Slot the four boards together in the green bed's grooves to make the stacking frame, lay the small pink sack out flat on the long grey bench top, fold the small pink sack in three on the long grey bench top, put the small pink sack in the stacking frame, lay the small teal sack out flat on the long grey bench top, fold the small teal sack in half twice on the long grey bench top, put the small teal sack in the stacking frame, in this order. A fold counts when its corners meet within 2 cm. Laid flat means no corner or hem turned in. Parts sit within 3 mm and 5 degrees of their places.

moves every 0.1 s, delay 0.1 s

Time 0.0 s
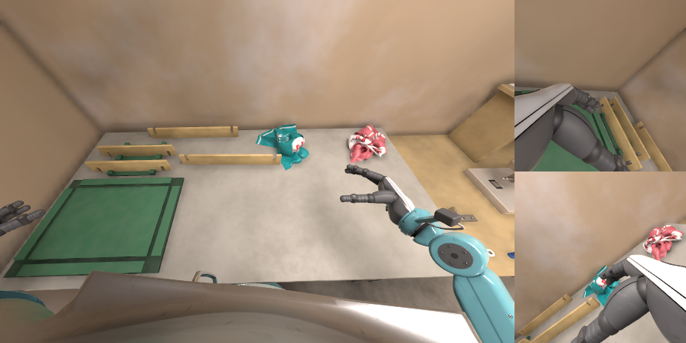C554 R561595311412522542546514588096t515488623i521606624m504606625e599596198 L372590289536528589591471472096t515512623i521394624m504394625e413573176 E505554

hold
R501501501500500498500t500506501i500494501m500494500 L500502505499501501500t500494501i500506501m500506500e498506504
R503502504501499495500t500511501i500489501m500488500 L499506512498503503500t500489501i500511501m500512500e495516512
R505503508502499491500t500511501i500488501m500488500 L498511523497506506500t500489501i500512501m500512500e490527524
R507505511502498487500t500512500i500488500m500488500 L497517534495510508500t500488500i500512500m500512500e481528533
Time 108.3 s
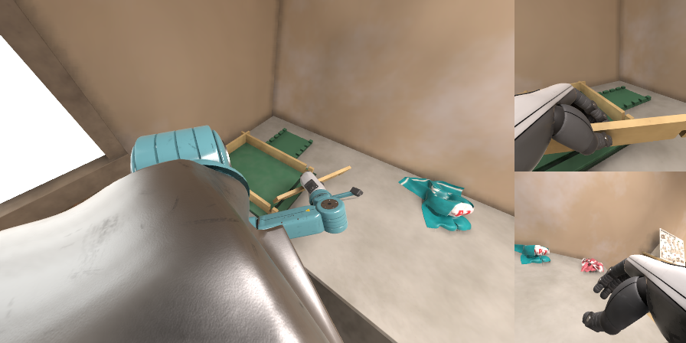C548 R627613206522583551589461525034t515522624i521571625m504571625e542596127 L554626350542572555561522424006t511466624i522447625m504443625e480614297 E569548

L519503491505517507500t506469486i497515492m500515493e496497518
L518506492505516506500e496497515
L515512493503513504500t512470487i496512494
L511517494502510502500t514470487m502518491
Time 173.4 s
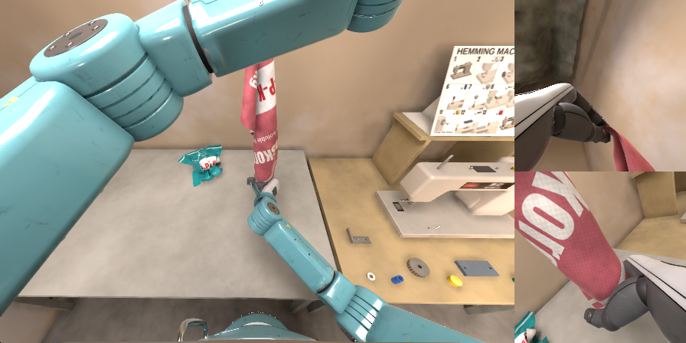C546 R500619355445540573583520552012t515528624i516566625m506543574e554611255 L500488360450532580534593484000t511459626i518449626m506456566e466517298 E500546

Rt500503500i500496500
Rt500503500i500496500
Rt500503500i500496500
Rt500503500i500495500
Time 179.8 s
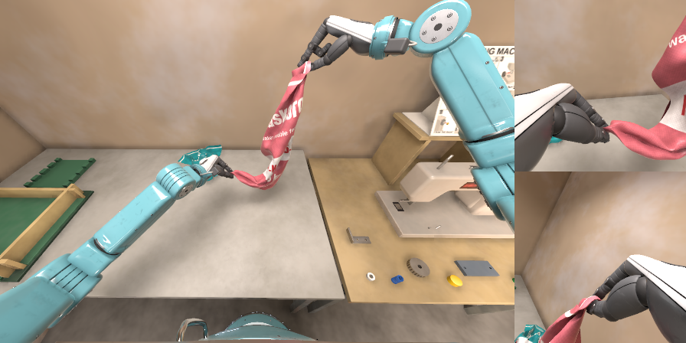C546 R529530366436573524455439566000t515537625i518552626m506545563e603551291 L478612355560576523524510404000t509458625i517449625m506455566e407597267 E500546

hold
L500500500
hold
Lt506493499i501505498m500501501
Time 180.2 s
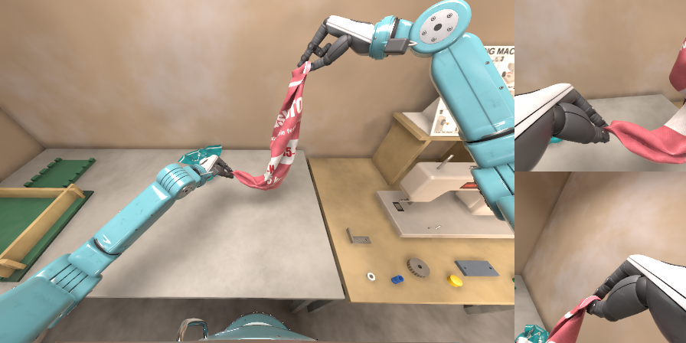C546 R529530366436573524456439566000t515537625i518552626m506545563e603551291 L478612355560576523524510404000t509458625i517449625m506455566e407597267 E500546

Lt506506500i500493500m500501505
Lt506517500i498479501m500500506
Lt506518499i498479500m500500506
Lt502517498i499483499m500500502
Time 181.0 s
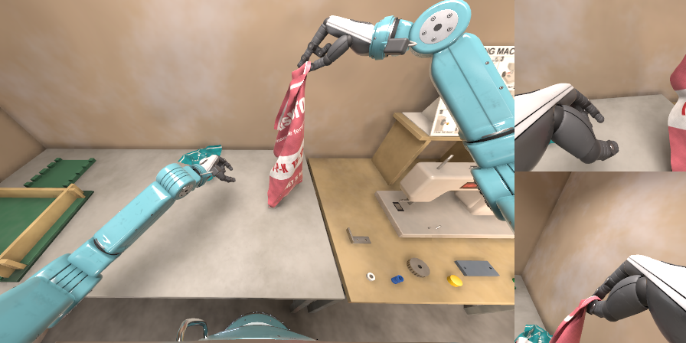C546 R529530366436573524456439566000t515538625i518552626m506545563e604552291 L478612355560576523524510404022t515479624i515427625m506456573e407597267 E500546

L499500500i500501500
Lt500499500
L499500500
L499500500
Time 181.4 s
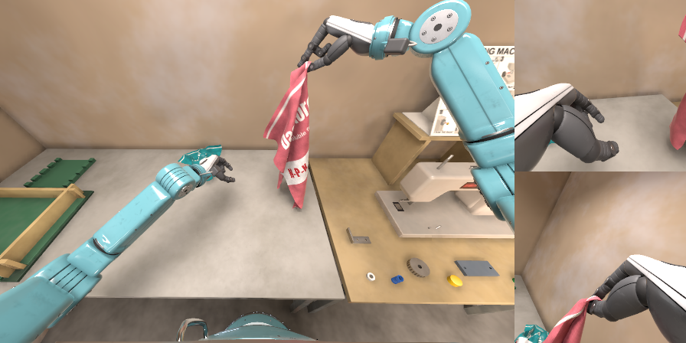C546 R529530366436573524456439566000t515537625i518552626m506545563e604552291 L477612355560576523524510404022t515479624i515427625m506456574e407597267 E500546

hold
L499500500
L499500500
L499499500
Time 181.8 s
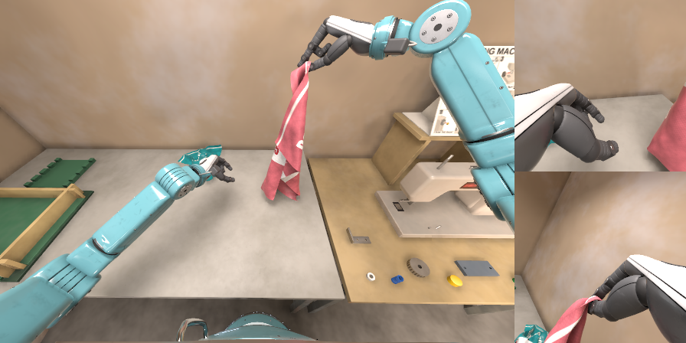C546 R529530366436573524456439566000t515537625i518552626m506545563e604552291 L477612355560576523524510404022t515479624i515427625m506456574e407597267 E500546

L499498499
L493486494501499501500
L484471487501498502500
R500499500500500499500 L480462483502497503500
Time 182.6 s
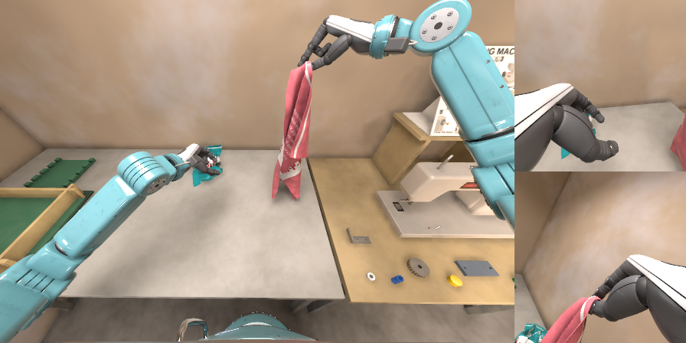C546 R529530366437573524455439566000t515537625i518552626m506545563e603551291 L467594347555578529528515405021t515479624i515427625m506456574e399592265 E500546

hold
hold
hold
hold
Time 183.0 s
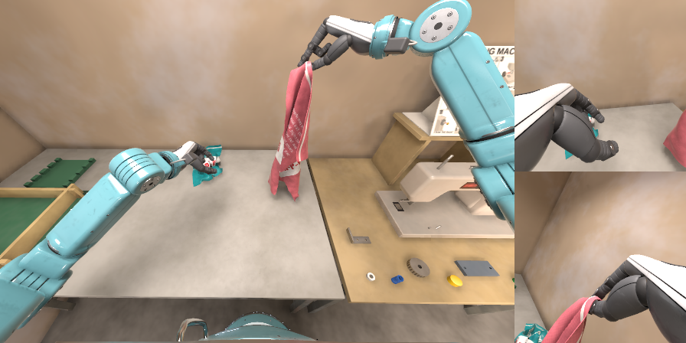C546 R529530366437573524455439566000t515537625i518552626m506545563e603551291 L466592346555579529529515405021t515479624i515427625m506456574e397591266 E500546

hold
hold
hold
hold
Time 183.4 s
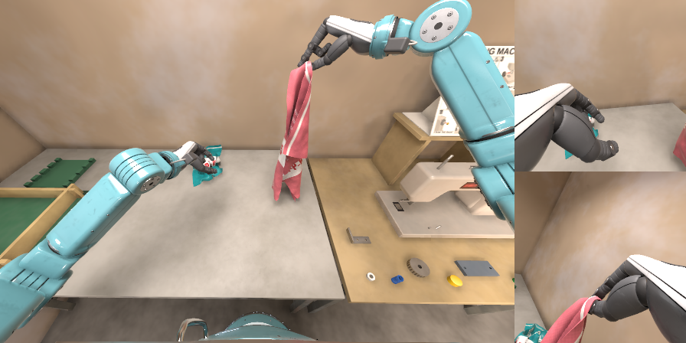C546 R529530366437573524455439566000t515537625i518552626m506545563e603551291 L466592346555579529529515405021t515479624i515427625m506456574e397591266 E500546

hold
hold
hold
hold
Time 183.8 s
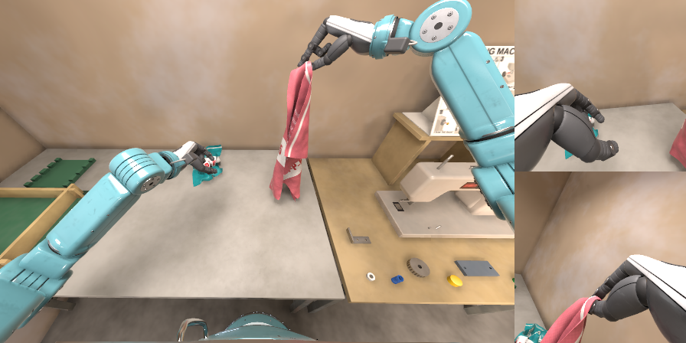C546 R529530366437573524455439566000t515537625i518552626m506545563e603551291 L466592346555579529529515405021t515479624i515427625m506456574e397591266 E500546

hold
hold
hold
hold
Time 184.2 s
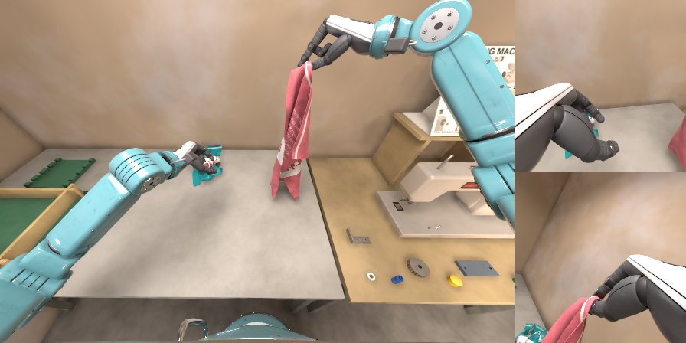C546 R529530366437573524455439566000t515538625i518552626m506545563e603551291 L466592346555579529529515405021t515479624i515427625m506456574e397591266 E500546

hold
hold
hold
hold
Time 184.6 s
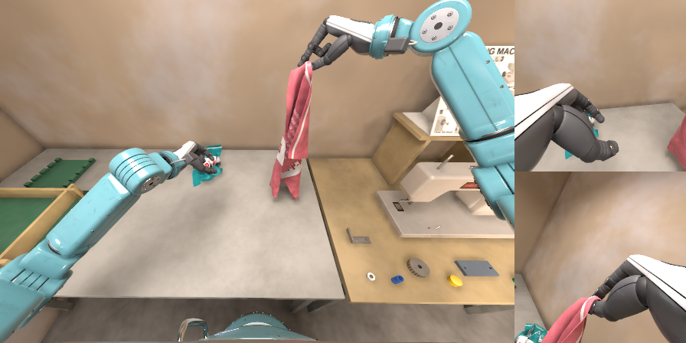C546 R529530366437573524455439566000t515537625i518552626m506545563e603551291 L466592346555579529529515405021t515479624i515427625m506456574e397591266 E500546

hold
hold
hold
hold
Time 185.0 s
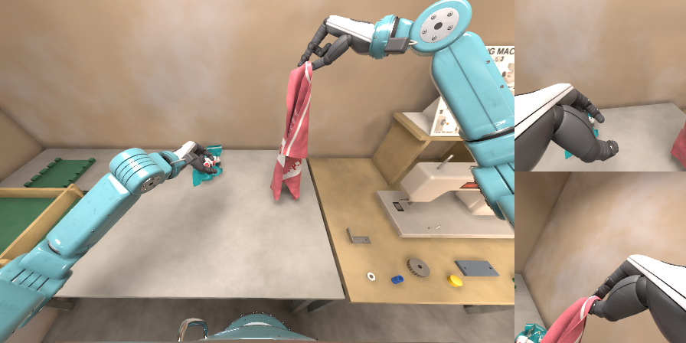C546 R529530366437573524455439566000t515537625i518552626m506545563e603551291 L466592346555579529529515405021t515479624i515427625m506456574e397591266 E500546

hold
hold
hold
hold
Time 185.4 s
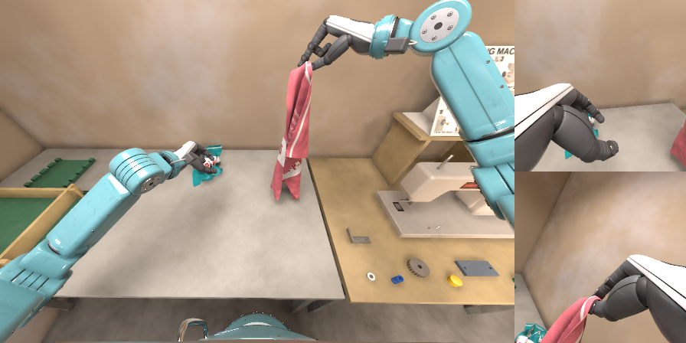C546 R529530366437573524455439566000t515538625i518552626m506545563e603551291 L466592346555579529529515405021t515479624i515427625m506456574e397591266 E500546

hold
hold
hold
hold
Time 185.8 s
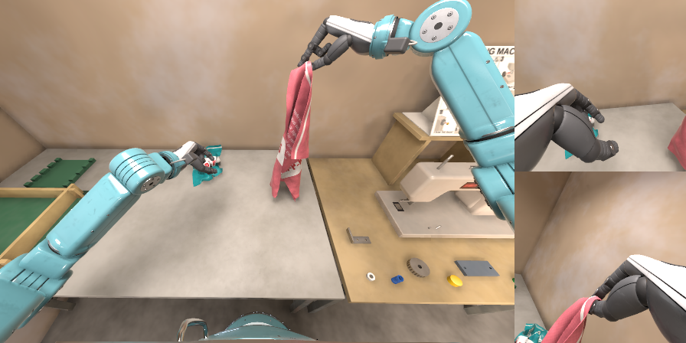C546 R529530366437573524455439566000t515538625i518552626m506545563e603551291 L466592346555579529529515405021t515479624i515427625m506456574e397591266 E500546

hold
hold
hold
hold
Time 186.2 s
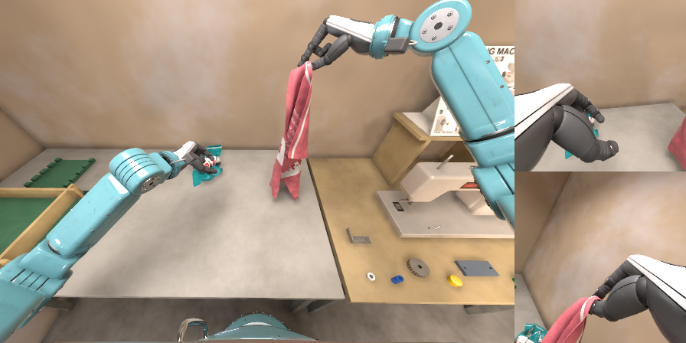C546 R529530366437573524455439566000t515538625i518552626m506545563e603551291 L466592346555579529529515405021t515479624i515427625m506456574e397591266 E500546

hold
hold
hold
hold
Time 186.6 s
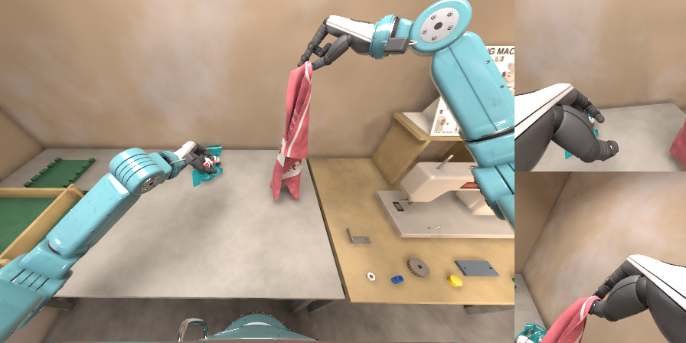C546 R529530366437573524455439566000t515538625i518552626m506545563e603551291 L466592346555579529529515405021t515479624i515427625m506456574e397591266 E500546

hold
hold
hold
hold
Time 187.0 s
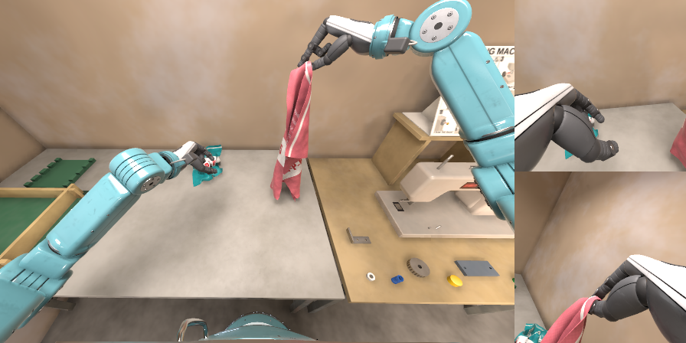C546 R529530366437573524455439566000t515537625i518552626m506545563e603551291 L466592346555579529529515405021t515479624i515427625m506456574e397591266 E500546

hold
hold
hold
hold
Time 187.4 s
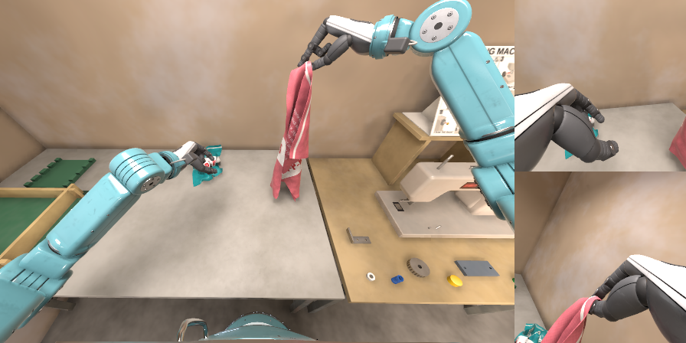C546 R529530366437573524455439566000t515538625i518552626m506545563e603551291 L466592346555579529529515405021t515479624i515427625m506456574e397591266 E500546

hold
hold
hold
hold
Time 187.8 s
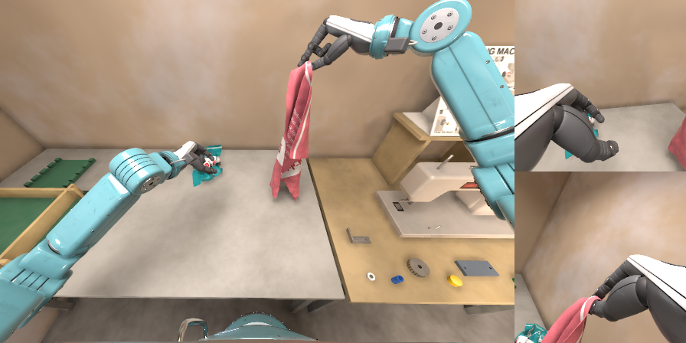C546 R529530366437573524455439566000t515537625i518552626m506545563e603551291 L466592346555579529529515405021t515479624i515427625m506456574e397591266 E500546

hold
hold
hold
hold
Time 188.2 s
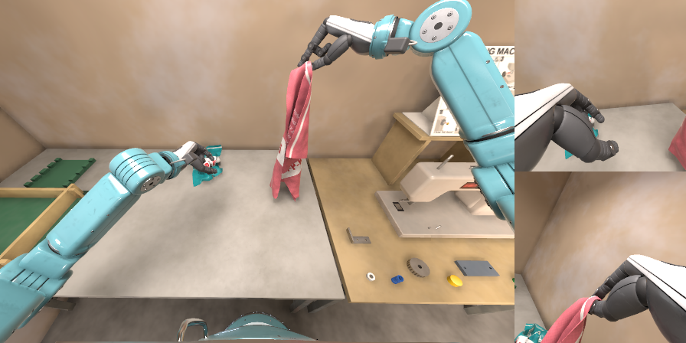C546 R529530366437573524455439566000t515538625i518552626m506545563e603551291 L466592346555579529529515405021t515479624i515427625m506456574e397591266 E500546

hold
hold
hold
hold
L508498500t500499500i500501500
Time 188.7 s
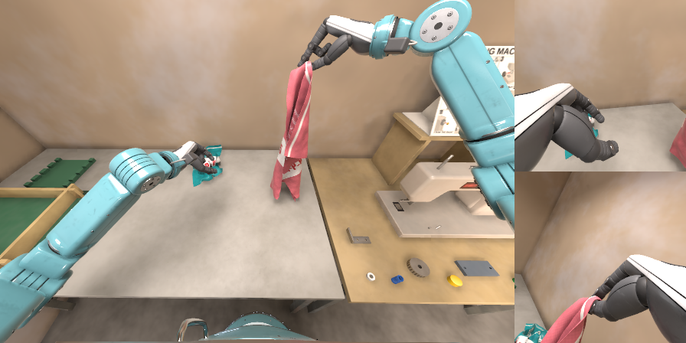C546 R529530366437573524455439566000t515538625i518552626m506545563e603551291 L466592346555579529529515405021t515479624i515427625m506456574e397591266 E500546

L517495500500501499500
L531492500500503498500e518502516
L541489499499504497500i500501500e526502521
L546487499499504497500e533502523
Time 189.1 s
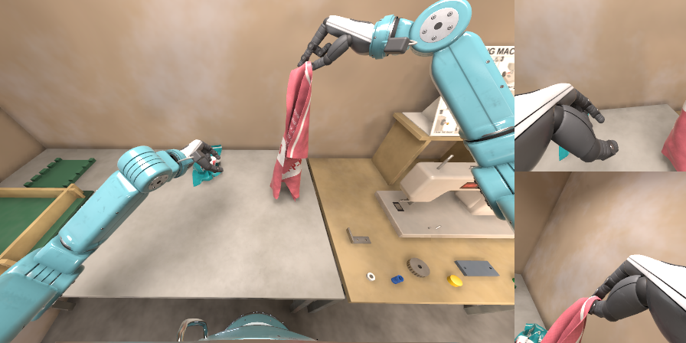C546 R529530366437573524455439566000t515538625i518552626m506545563e603551291 L471591346556578528528514405021t515478624i515428625m506456574e402592269 E500546

L547487499499503497500e535502522
L547487499500503497500e536500521
L547487498500504496500e536499519
L545487499499504496500e534497517
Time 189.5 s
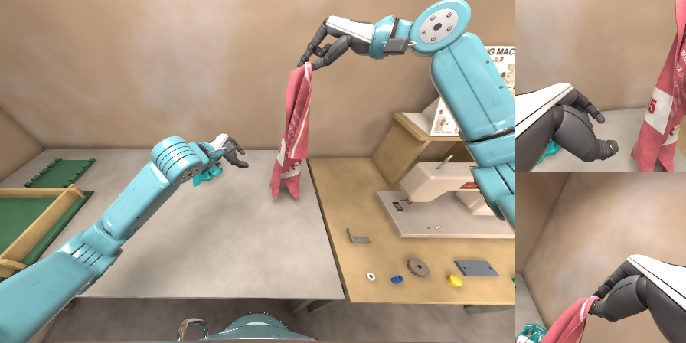C546 R529530366437573524455439566000t515538625i518552626m506545563e603551291 L490585346560576524524512404020t515478624i515428625m506456574e417592279 E500546

L541489499499503497500e531495515
L533492500500502498500e521491513
L525496502e511489512
L520498503e510491510
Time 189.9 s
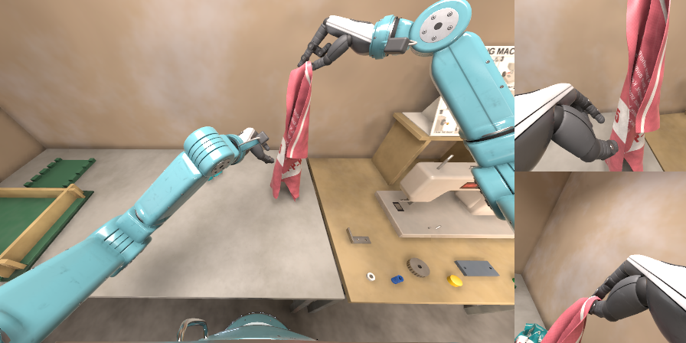C546 R529530366437573524455439566000t515538625i518552626m506545563e603551291 L510580345565573520519510402020t515478624i515428625m506456574e429590286 E500546

L519500504
L519500504
L518500504
L514500503
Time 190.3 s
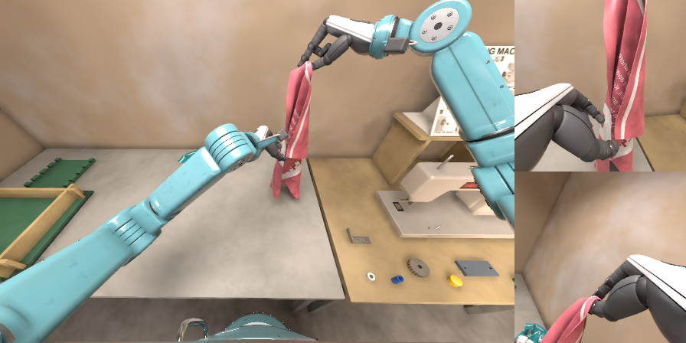C546 R529530366437574524455439566000t515537625i518552626m506545563e603551291 L518580347565573520519510402020t515478624i515428625m506456574e435587289 E500546

L509500502
hold
hold
hold
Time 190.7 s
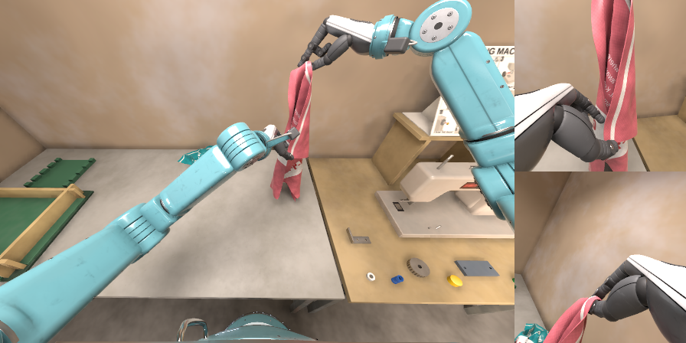C546 R529530366437573524455439566000t515537625i518552626m506545563e603551291 L523580348565573520519510402020t515478624i515428625m506456574e439586290 E500546

hold
Lt500498500i500502500
Lt500495500i500505500
Li500505500
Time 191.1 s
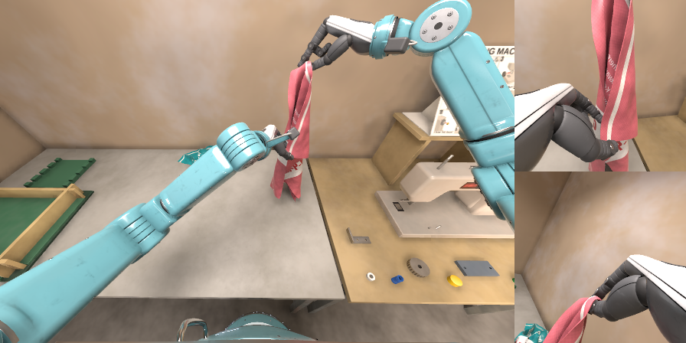C546 R529530366437573524455439566000t515537625i518552626m506545563e603551291 L523580348566573520519510402020t515478624i515428625m506456574e439586290 E500546

Lt500495500i500505500
Lt500496500i500506500
Lt500496500
Lt499496500i500506500
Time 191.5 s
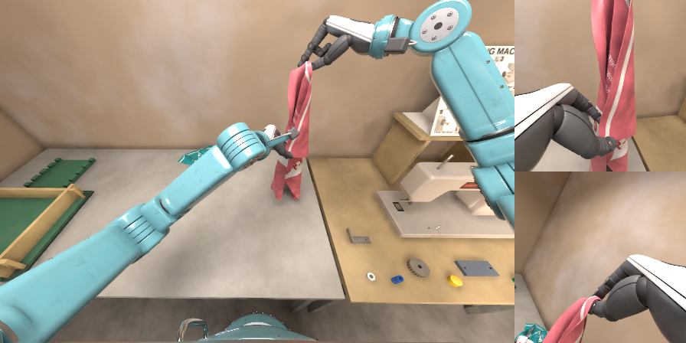C546 R529530366437573524455439566000t515537625i518552626m506545563e603551291 L523580348566573520519510402011t516472624i516434626m506456574e439586290 E500546

Lt499496500i500506500
Lt500496500i501506500
Lt500495500i501506500
Lt500495500i501506500
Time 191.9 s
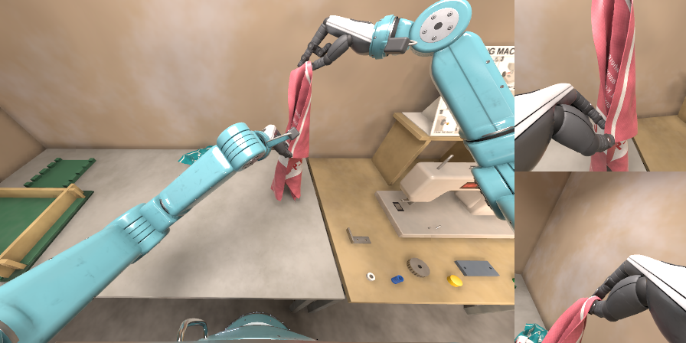C546 R529530366437573524455439566000t515537625i518552626m506545563e603551291 L523580348566573520519510402003t515467624i516442626m506456574e439586290 E500546

Lt500495500i500506500
Lt500495500i501506499
Lt500495500i501507498
Lt500494499
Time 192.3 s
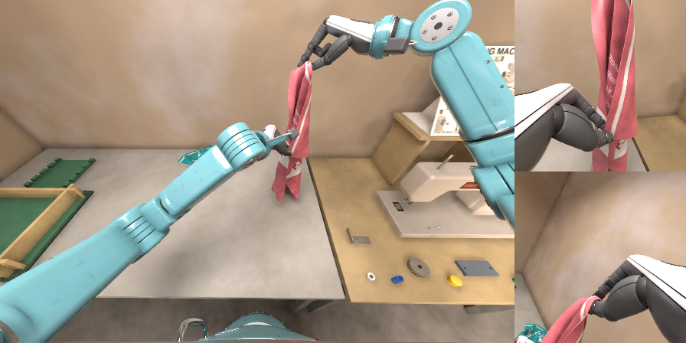C546 R529530366437573524455439566000t515537625i518552626m506545563e603551291 L523580348566573520519510402000t515463625i516447626m506456574e439586290 E500546

Lt500495499i500504499
Lt501490497i501508497m500500499
Lt501485495i502512495m500500497
Lt502484494i503514494
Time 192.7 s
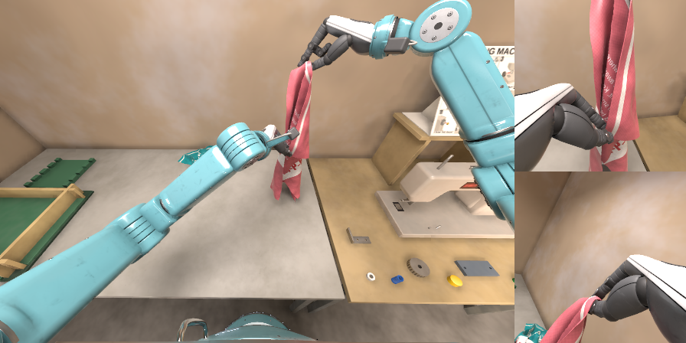C546 R529530366437573524455439566000t515537625i518552626m506545563e603551291 L523580348566573520519510402000t515463626i517449626m506456574e439586290 E500546

Lt502485495m500500497
Li502514495m500500497
Lm500500497
Lm500500497
